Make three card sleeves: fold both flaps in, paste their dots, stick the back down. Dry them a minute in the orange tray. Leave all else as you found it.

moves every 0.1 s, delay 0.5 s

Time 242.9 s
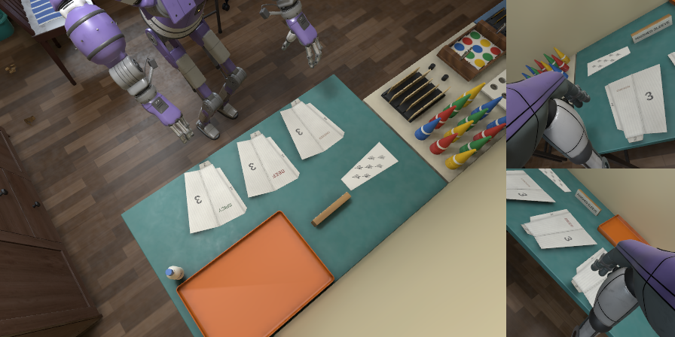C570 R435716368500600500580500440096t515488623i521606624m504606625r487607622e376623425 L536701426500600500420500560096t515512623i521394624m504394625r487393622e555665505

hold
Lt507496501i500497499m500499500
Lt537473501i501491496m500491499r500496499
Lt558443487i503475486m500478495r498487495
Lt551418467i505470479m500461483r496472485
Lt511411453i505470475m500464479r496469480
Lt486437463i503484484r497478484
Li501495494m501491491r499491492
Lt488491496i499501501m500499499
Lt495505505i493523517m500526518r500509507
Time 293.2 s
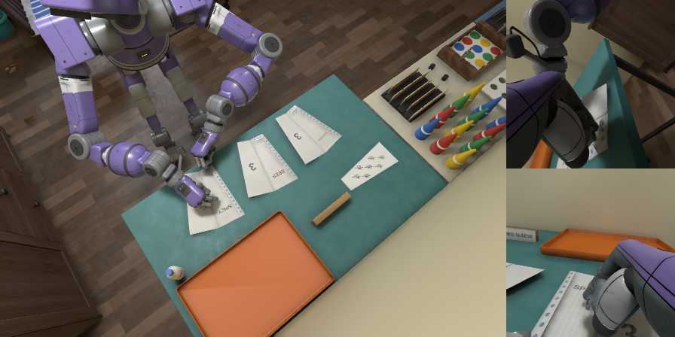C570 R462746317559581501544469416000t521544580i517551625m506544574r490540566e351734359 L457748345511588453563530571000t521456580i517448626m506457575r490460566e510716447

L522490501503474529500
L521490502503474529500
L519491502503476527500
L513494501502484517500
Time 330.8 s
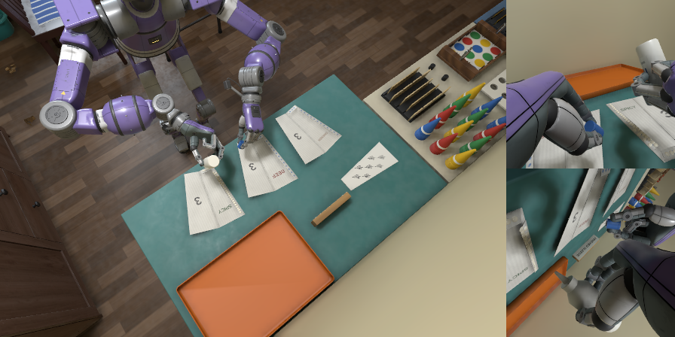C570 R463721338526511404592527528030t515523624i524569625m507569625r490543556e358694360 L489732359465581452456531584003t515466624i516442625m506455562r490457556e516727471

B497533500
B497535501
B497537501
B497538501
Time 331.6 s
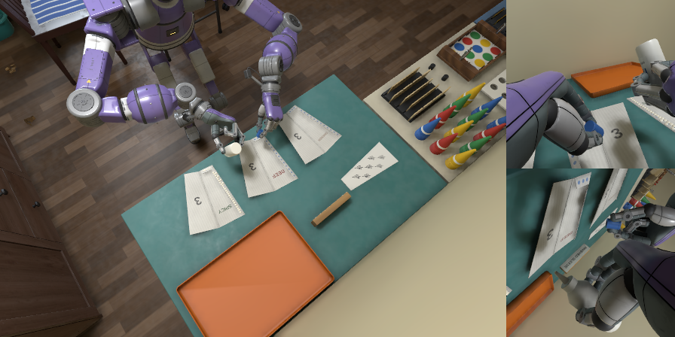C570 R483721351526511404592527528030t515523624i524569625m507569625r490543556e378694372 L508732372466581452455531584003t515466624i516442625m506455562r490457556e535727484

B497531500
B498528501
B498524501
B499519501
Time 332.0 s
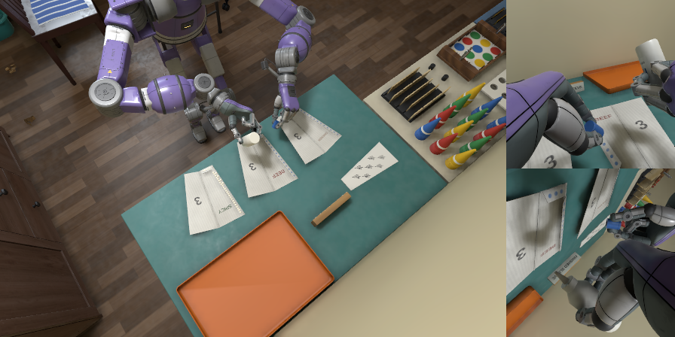C570 R496721359527511404592527529030t515523624i524569625m507569625r490543556e391694380 L522732380466581452455531584003t515466624i516442625m506455562r490457556e548727492

B499514500
B499508500
hold
hold
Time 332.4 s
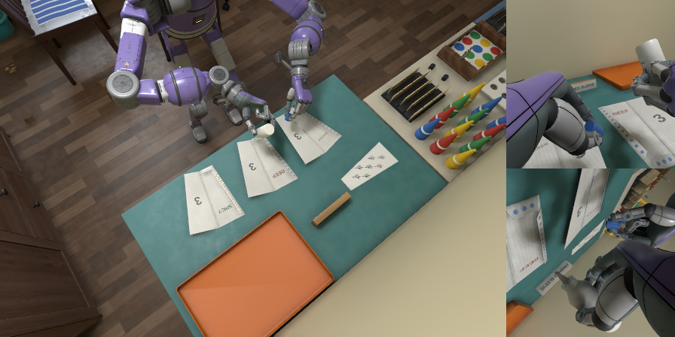C570 R507721366527511404592527529030t515523624i524569625m507569625r490543556e402694387 L532732387466581452455531584003t515466624i516442625m506455562r490457556e558727499

hold
hold
hold
R496515503
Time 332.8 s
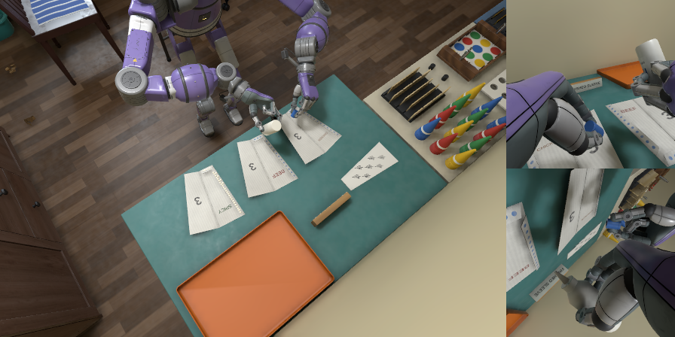C570 R510721369527511404592527529030t515523624i524569625m507569625r490543556e405694389 L536732390466581452455531584003t515466624i516442625m506455562r490457556e562727502

R491531506
R489539508500499500500
R490536507
R493531505e495515504
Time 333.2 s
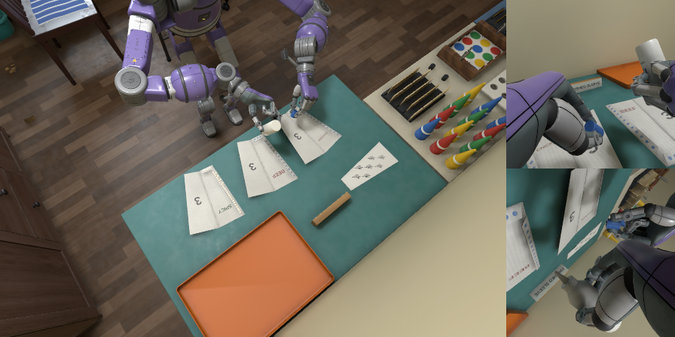C570 R510721368527511404592527529030t515523624i524569625m507569625r490543556e405694389 L535732390466581452455531584003t515466624i516442625m506455562r490457556e562727502

R496524503e498511503
R498513502
R500505501
R504500502
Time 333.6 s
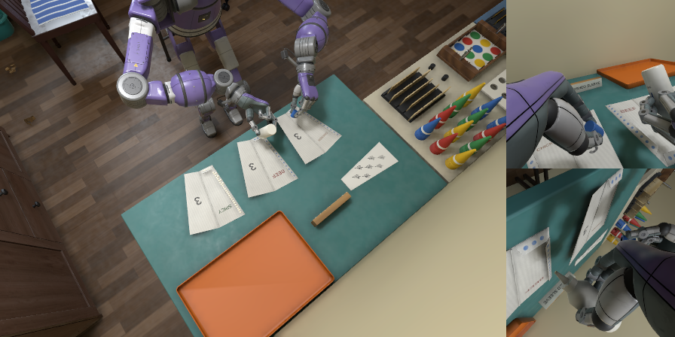C570 R506735371528512405592527530030t515523624i524569625m506569625r490543556e402704391 L535732389466581452455531584003t515466624i516442625m506455562r490457556e562727502

R508499504
R510499506
R510500506
R510500506
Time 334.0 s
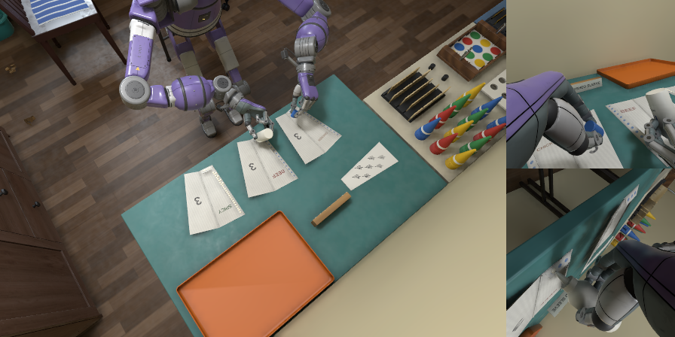C570 R505741372528511405592527530030t515523624i524569625m506569625r490543556e402707392 L535732390466581452455531584003t515466624i516442625m506455562r490457556e562727502

R508500505
R505500503
R503499500
R505496495
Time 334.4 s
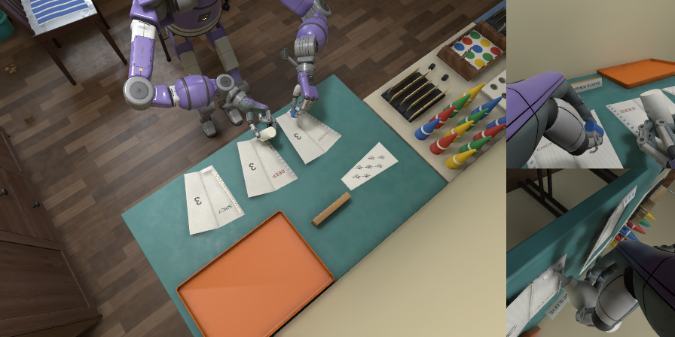C570 R509741374528511405592527530030t515523624i524569625m506569625r490543556e406708392 L535732390466581452455531584003t515466624i516442625m506455562r490457556e562727502

R508493492
R509497492
R508501494
R508505495
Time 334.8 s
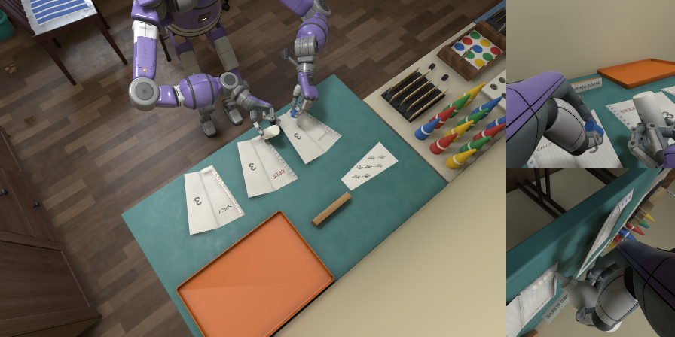C570 R511741375527511405592527530030t515523624i524569625m506569625r490543556e408709392 L535732390466581452455531584003t515466624i516442625m506455562r490457556e562727502

R508505494
R510503490e508497499
R511500486
R511499483
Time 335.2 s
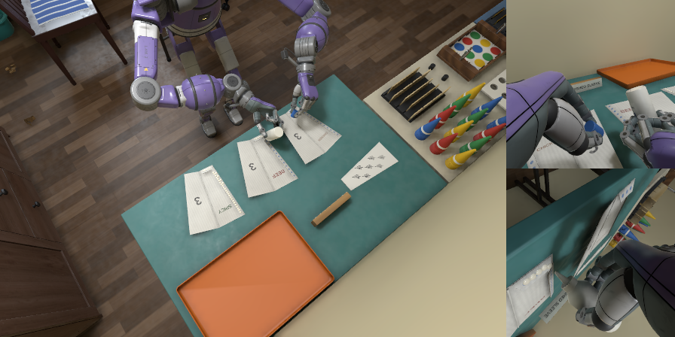C570 R515740372528511405591527530030t515523624i524569625m506569625r490543556e411708391 L535732390466581452455531584003t515466624i516442625m506455562r490457556e562727502

R511500484
R512500483
R512500483
R512499483
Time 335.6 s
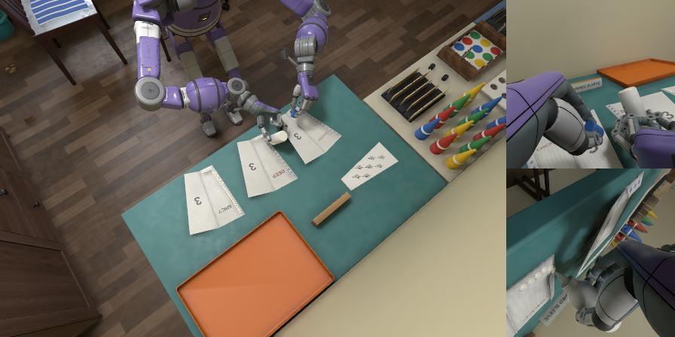C570 R519741368527511404592527530030t515523624i524569625m506569625r490543556e414707391 L535732390466581452455531584003t515466624i516442625m506455562r490457556e562727502

R511499483
R511500484500499500500
R512500483e512495500
R512499483
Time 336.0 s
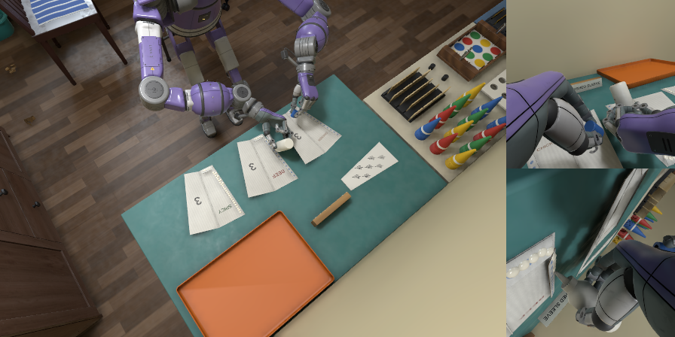C570 R524742361527511405592527530030t515523624i524569625m506569625r490543556e418707391 L535732390466581452455531584003t515466624i516442625m506455562r490457556e562727502

R512499484
R511500483
R511500484
R511499483
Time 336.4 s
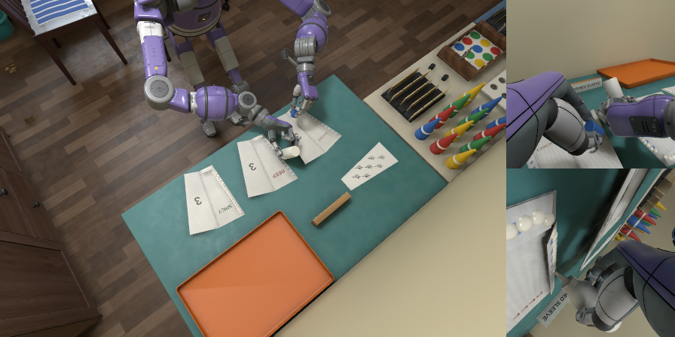C570 R529742354528511405591527530030t515523624i524569625m506569625r490543556e423706392 L535732390466581452455531584003t515466624i516442625m506455562r490457556e562727502

R512499483
R512500483
R512500484
R511499484
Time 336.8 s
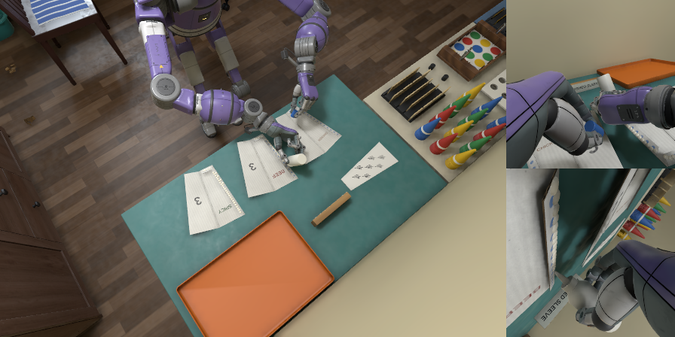C570 R534742347528511405591527530030t515523624i524569625m506569625r490543556e428705392 L535732390466581452455531584003t515466624i516442625m506455562r490457556e562727501

R511499484
R508500488
R504498494
R499485500
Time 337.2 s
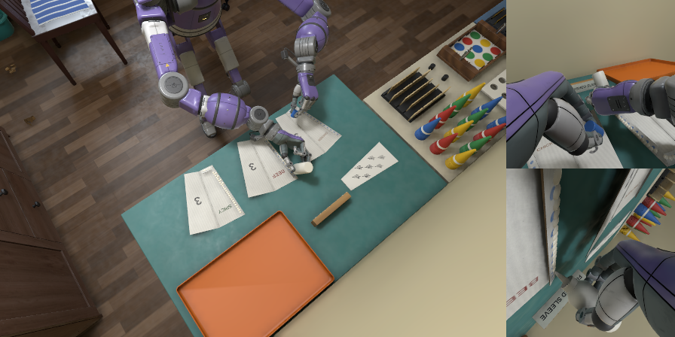C570 R539742339528511405591527530030t515523624i524569625m506569625r490543556e435705394 L535732390466581452455531584003t515466624i516442625m506455562r490457556e562727502

R494472506
R481471519e472475485
R469479532500501500500e460480485
R463484538
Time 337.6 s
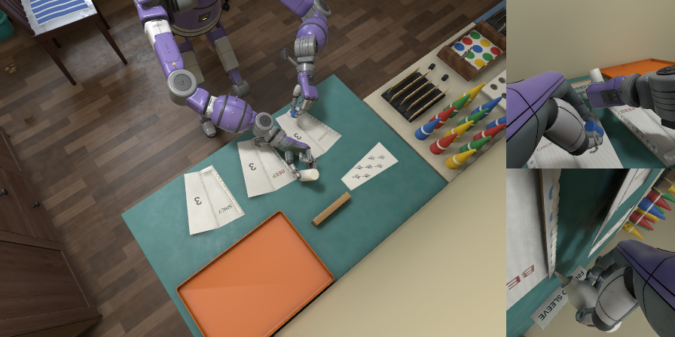C570 R542741334528511405591527530030t515523624i524569625m506569625r490543556e440705396 L535732389466581452455531584003t515466624i516442625m506455562r490457556e562727502

R463485539500501500500
R462484539
R462484539500501500500e466490497
R462484539e469490499
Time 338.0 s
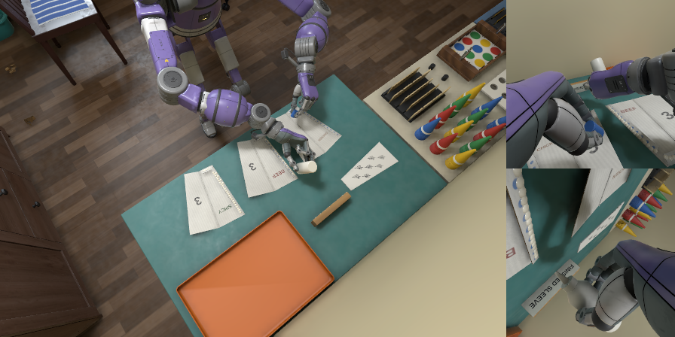C570 R535731342528511405591527530030t515523624i524569625m506569625r490543556e429696391 L535732390466581452455531584003t515466624i516442625m506455562r490457556e562727502

R466485536500501500500e473492500
R478492523
R491497509
hold
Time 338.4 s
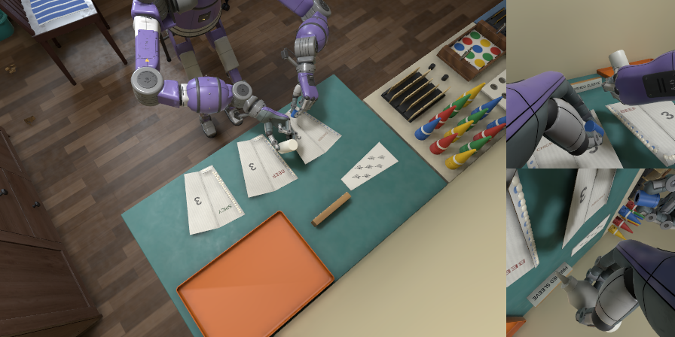C570 R519724358527511404592527529030t515523624i524569625m506569625r490543556e413693388 L535732389466581452455531584003t515466624i516442625m506455562r490457556e562727502

hold
R505515502
R510530504
R512539505500499500500
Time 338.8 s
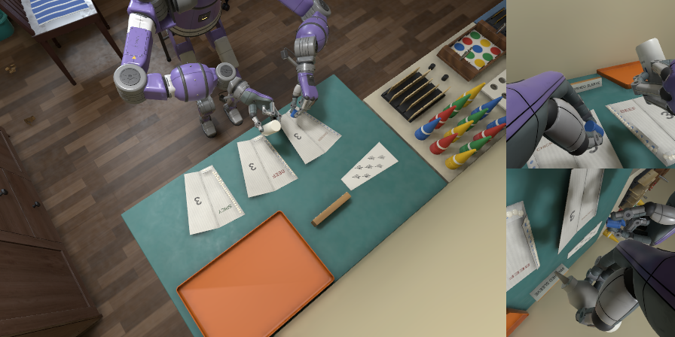C570 R510720368527511404592527529030t515523624i524569625m506569625r490543556e405691388 L535732390466581452455531584003t515466624i516442625m506455562r490457556e562727502

R511536503e513522503
R508531503e510517503
R505523502
R502513501
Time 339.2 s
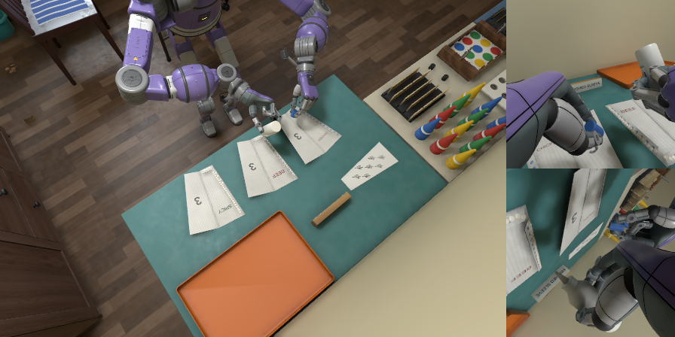C570 R512727369526512404592527528030t515523624i524569625m506569625r490543556e408695389 L535732390466581452455531584003t515466624i516442625m506455562r490457556e562727502

R501505499
R504500493
R508499488
R511499485
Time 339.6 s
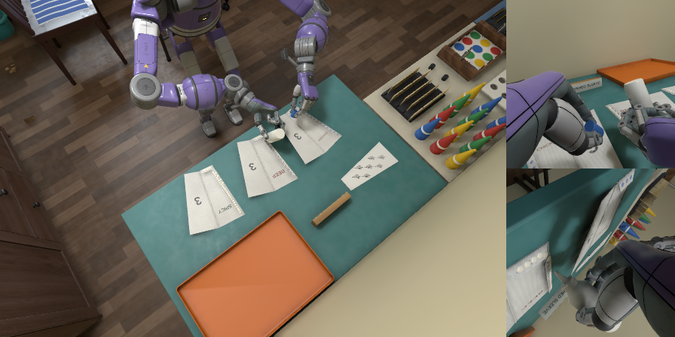C570 R515740370527511404592527529030t515523624i524569625m506569625r490543556e412703390 L535732389466581452455531584003t515466624i516442625m506455562r490457556e562727502

R511499484
R510499484
R510499485
R511500485e509496500
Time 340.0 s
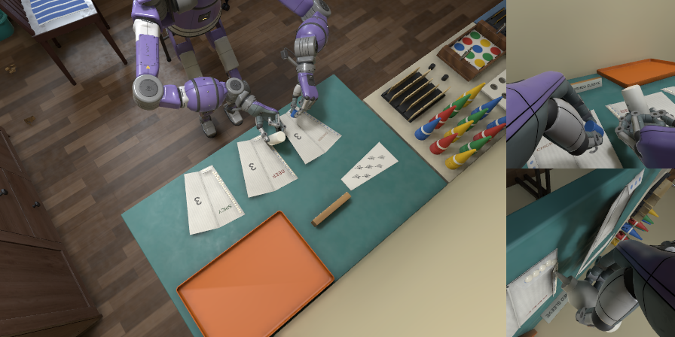C570 R517741368527511404592527529030t515523624i524569625m506569625r490543556e414704390 L535732390466581452455531584003t515466624i516442625m506455562r490457556e562727502

R511500485e510495500
R511500485
R510499485
R511499485
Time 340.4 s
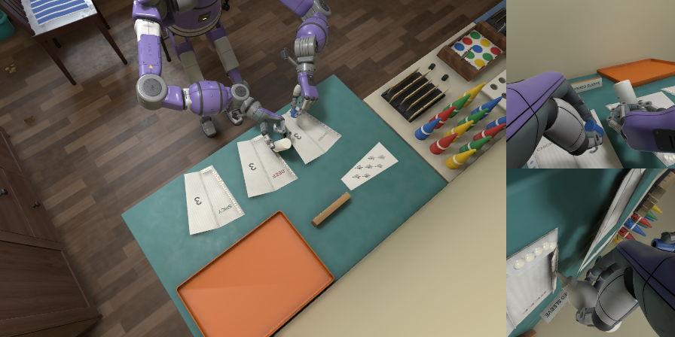C570 R522741361527511404592527529030t515523624i524569625m506569625r490543556e417703390 L535732390466581452455531584003t515466624i516442625m506455562r490457556e562727502

R510499484
R510500485
R510500484
R511500485
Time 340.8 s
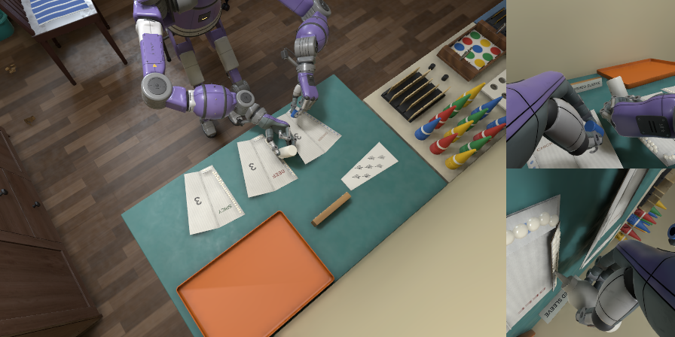C570 R526741354527511404592527529030t515523624i524569625m506569625r490543556e421702391 L535732390466581452455531584003t515466624i516442625m506455562r490457556e562727502

R511500485
R511499485
R510499485
R510499485
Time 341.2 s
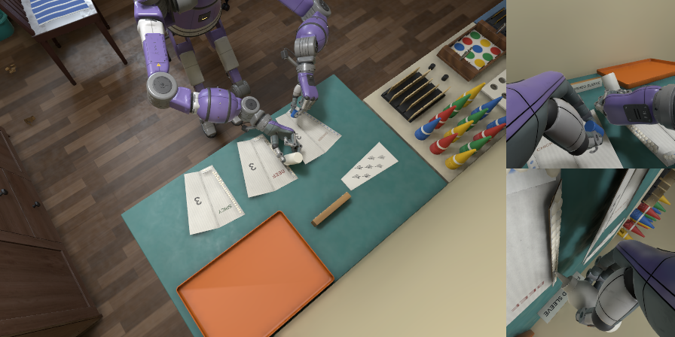C570 R531741348527511404592527529030t515523624i524569625m506569625r490543556e426702391 L535732390466581452455531584003t515466624i516442625m506455562r490457556e562727502

R510500485
R511500485
R510500485
R507500489
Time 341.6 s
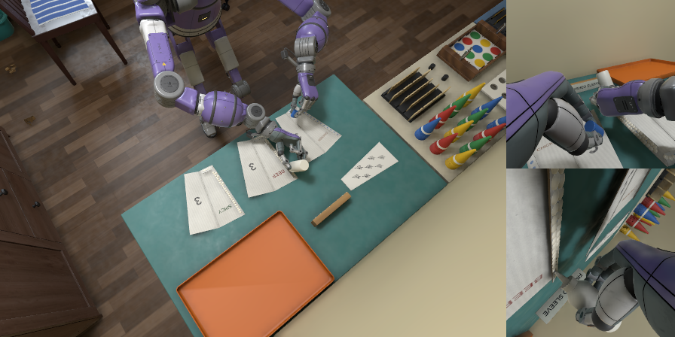C570 R535741341527511404592527529030t515523624i524569625m506569625r490543556e431703393 L535732390466581452455531584003t515466624i516442625m506455562r490457556e562727502

R503497495
R500484501e498484495
R494472506
R482472520
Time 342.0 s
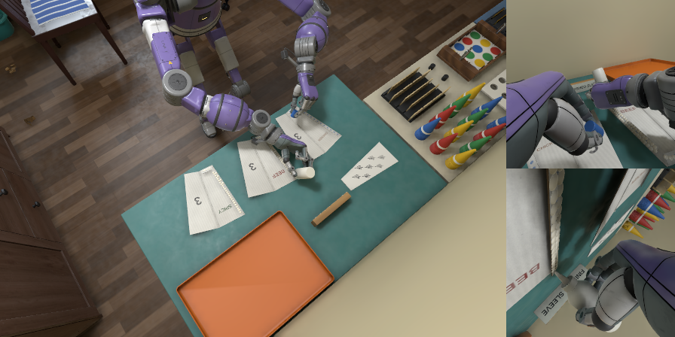C570 R540741335527511404592527529030t515523624i524569625m506569625r490543556e438703395 L535732390466581452455531584003t515466624i516442625m506455562r490457556e562727502

R471480532
R465484539
R464485541e461486492
R464486540500501500500
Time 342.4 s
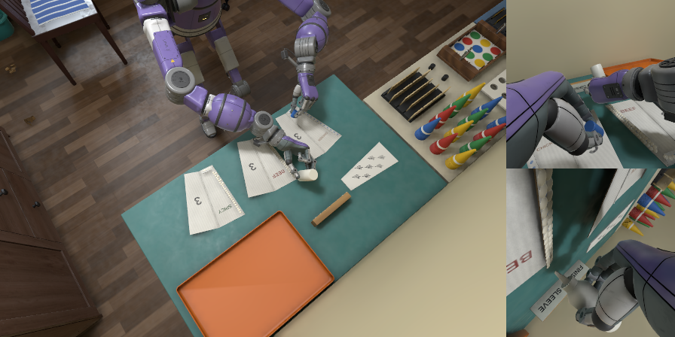C570 R540735334527511404592527529030t515523624i524569625m506569625r490543556e437698393 L535732389466581452455531584003t515466624i516442625m506455562r490457556e562727502

R464485540
R464485541
R466485538e473490500
R479491524e484492500
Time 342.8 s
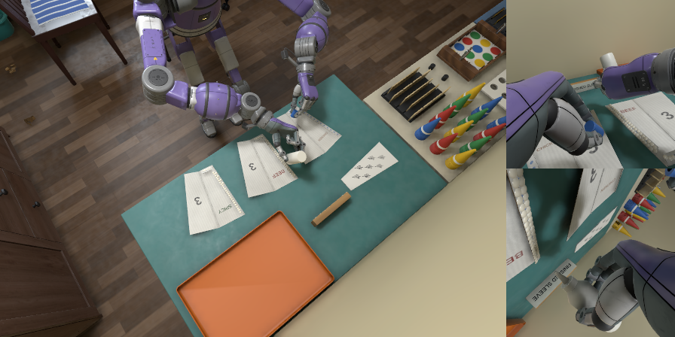C570 R526727349527511404592527529030t515523624i524569625m506569625r490543556e421691389 L535732389466581452455531584003t515466624i516442625m506455562r490457556e562727502

Re495497500
hold
hold
B500500501
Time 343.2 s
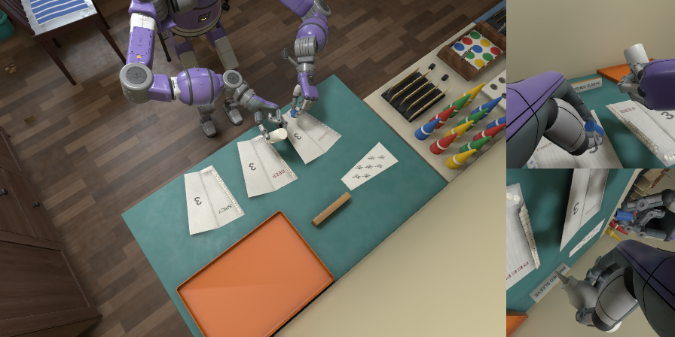C570 R512721366527512404592527529030t515523624i524569625m506569625r490543556e408688388 L535732390466581452455531584003t515466624i516442625m506455562r490457556e562727502

B498500510
B495500526
R500499501 B492501545
B490501558
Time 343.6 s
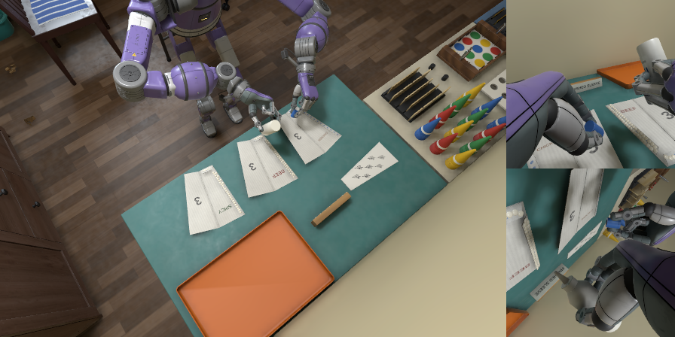C570 R510720368526511404592527529030t515523624i524569625m506569625r490543556e406687388 L535732389466581452455531584003t515466624i516442625m506455562r490457556e562727502

B488502565
B488501564
B489501558
B492501547
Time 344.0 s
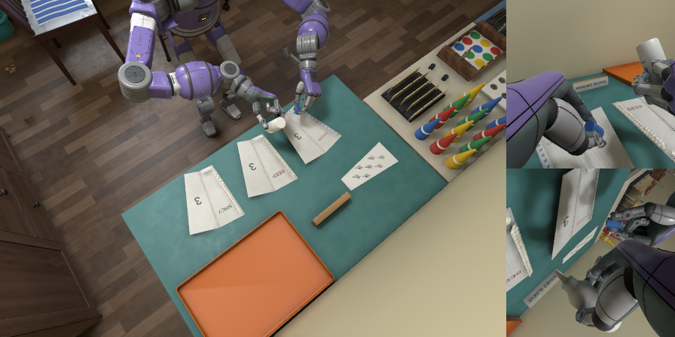C570 R518721374533512406590527535030t515523624i524569625m506569625r490543556e414687387 L542732397469581450449531580003t515466624i516442625m506455562r490457556e561727511

B495501529
hold
hold
hold
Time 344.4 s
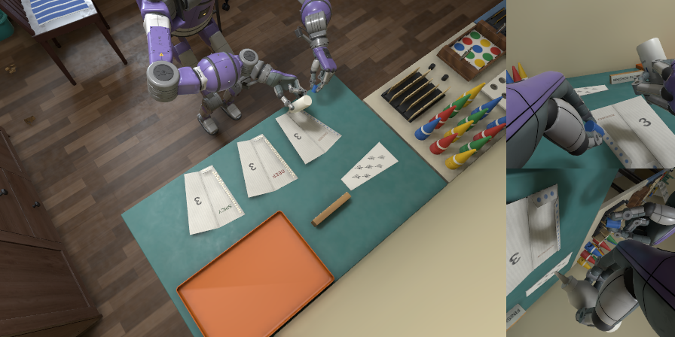C570 R540720395550511414582527551030t515523624i524569625m506569625r490543556e435687389 L559732422479581445435531570003t515466624i516442625m506455562r490457556e557727537

hold
hold
R496515503
R492531505
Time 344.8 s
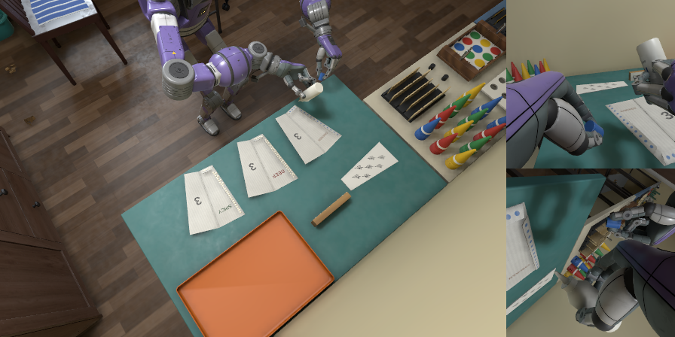C570 R545720402554511417579527555030t515523624i524569625m506569625r490543556e441687389 L563732430482581444432531566003t515466624i516442625m506455562r490457556e554727544

R490540506
R491537505e499523503
R494531504
R497524503
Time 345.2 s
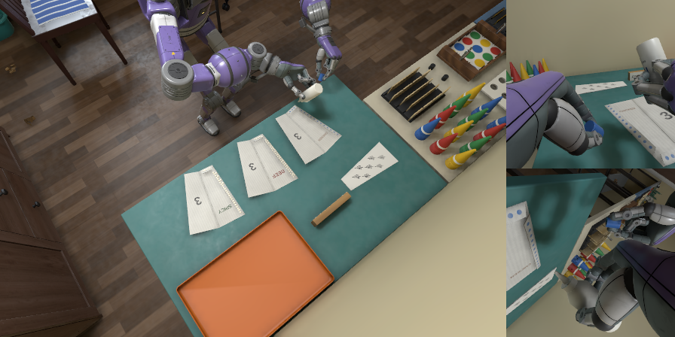C570 R545722402554511417579527555030t515523624i524569625m506569625r490543556e440688389 L563732429482581444432531566003t515466624i516442625m506455562r490457556e555727544

R498514502
R500505501
R503500503
R506500506
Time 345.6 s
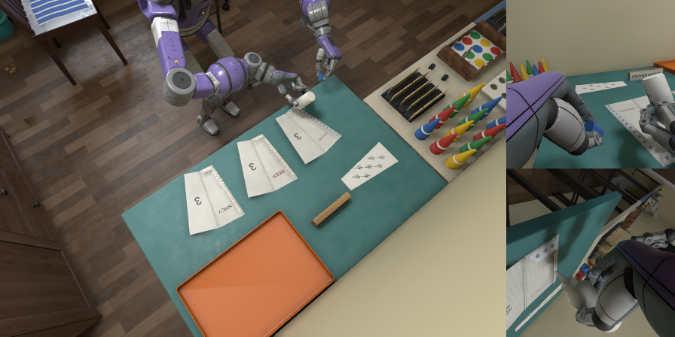C570 R541737404554511416579527555030t515523624i524569625m506569625r490543556e440698390 L563732429482581444432531566003t515466624i516442625m506455562r490457556e555727544

R507500508
R508500509
R508499508
R507499507
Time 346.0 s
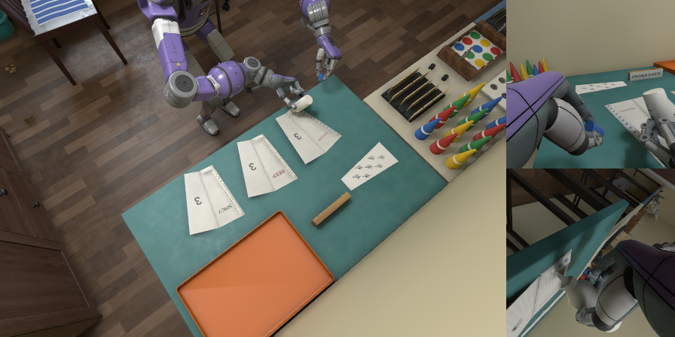C570 R541741405554511417579527555030t515523624i524569625m506569625r490543556e440701391 L563732429482581444432531566003t515466624i516442625m506455562r490457556e555727544

R504500505
R503499502
R505496496
R509493492e504491499
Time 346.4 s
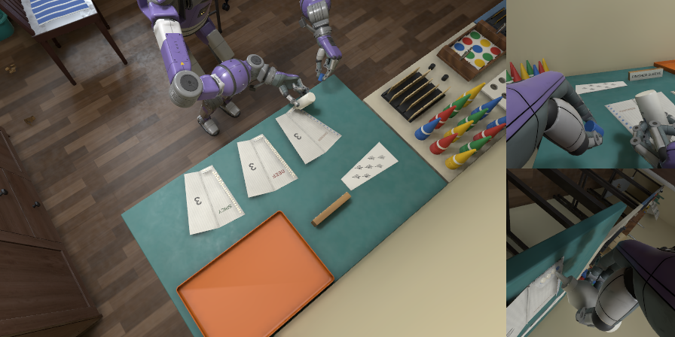C570 R544741408554511417579527555030t515523624i524569625m506569625r490543556e445702393 L563732430482581444432531566003t515466624i516442625m506455562r490457556e555727544

R510496493
R509501495
R508505496
R508505496
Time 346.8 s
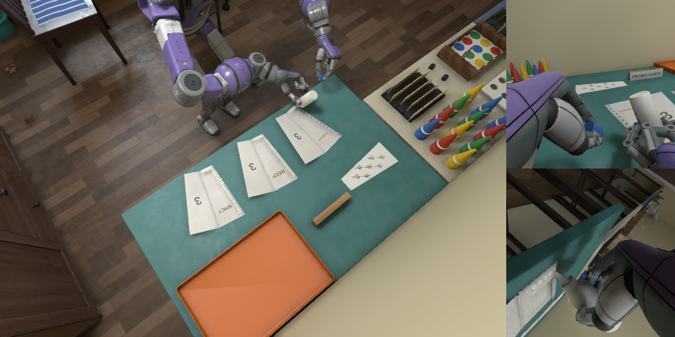C570 R546741409554511416579527555030t515523624i524569625m506569625r490543556e446702393 L563732429482581444432531566003t515466624i516442625m506455562r490457556e555727544

R511503493
R514501490
R516500487
R516499487
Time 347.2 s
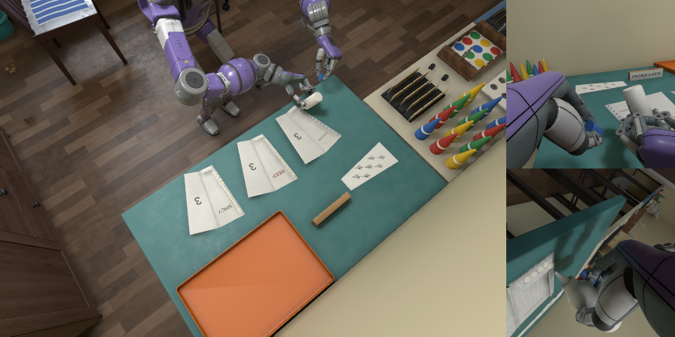C570 R550740406554511417579527555030t515523624i524569625m506569625r490543556e448701393 L563732429482581444432531566003t515466624i516442625m506455562r490457556e555727544

R516499487e509495503
R516500487
R516500488
R516500488
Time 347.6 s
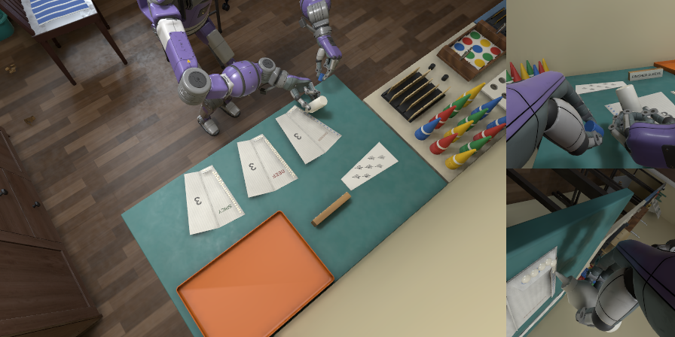C570 R556741402554511416579527555030t515523624i524569625m506569625r490543556e451701395 L563732429482581444432531566003t515466624i516442625m506455562r490457556e555727544

R516499487t502534487
R516499487
R516500488
R516500488
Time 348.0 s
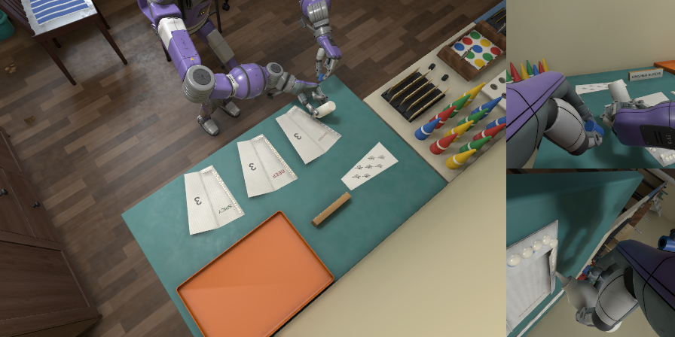C570 R563741397554511416579527555030t515523624i524569625m506569625r490543556e455700396 L563732430482581444432531566003t515466624i516442625m506455562r490457556e555727544

R516500487
R516500487
R515500488e513498507
R516500488
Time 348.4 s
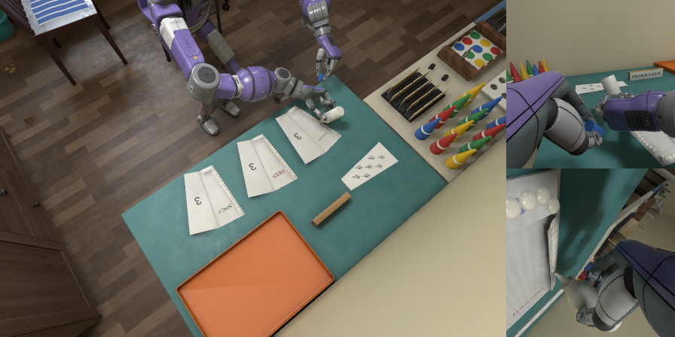C570 R570741391554511416579527555030t514523624i524568625m507569625r490543556e459700398 L563732429482581444432531566003t515466624i516442625m506455562r490457556e555727544

R516499487
R516500488
R516500488
R515500488
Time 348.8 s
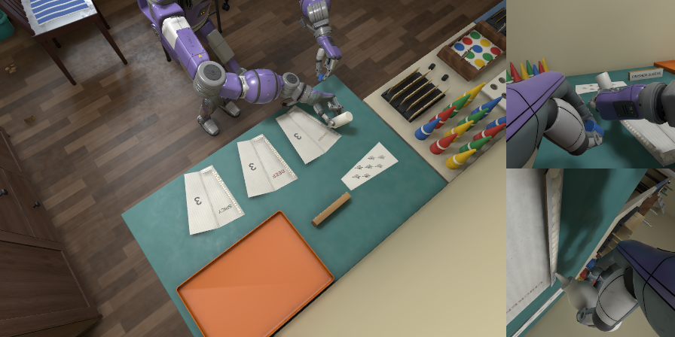C570 R576741386554512417579527555030t514523624i524568625m507569625r490543556e464700401 L563732429482581444432531566003t515466624i516442625m506455562r490457556e555727544

R510499491t504534487
R506497496
R500485500
R492472504
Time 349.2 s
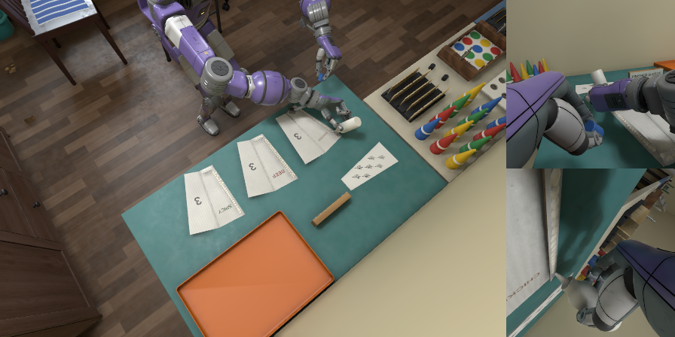C570 R583741381554511417579527555030t514523624i524568625m507569625r490543556e469701405 L563732429482581444432531566003t515466624i516442625m506455562r490457556e555727544

R476471513e477472477
R462479522e468476474
R454483527e465481476
R454484527
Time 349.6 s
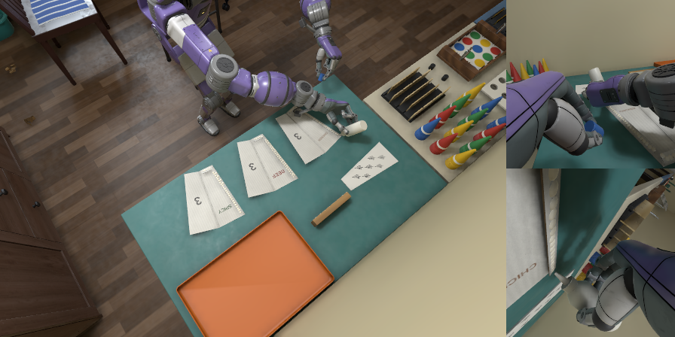C570 R586739378554512417579527555030t514523624i524568625m507569625r490543556e472700407 L563732429482581444432531566003t515466624i516442625m506455562r490457556e555727544

R454485528
R454485527
R453484528t505534487e471489489
R456485525e474488491
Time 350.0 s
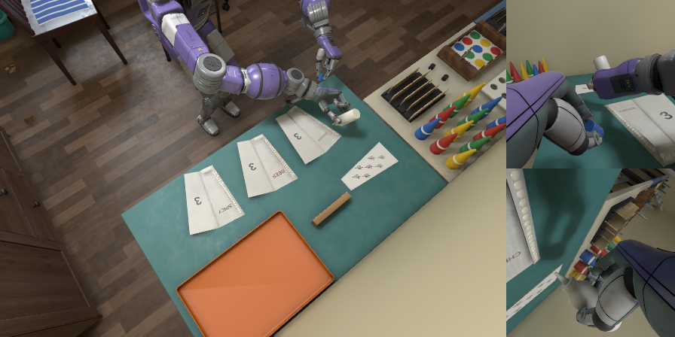C570 R573729386554511417579527555030t514523624i524568625m507569625r490543556e460690397 L563732429482581444432531566003t515466624i516442625m506455562r490457556e555727544

R472490517
R489497506
hold
hold
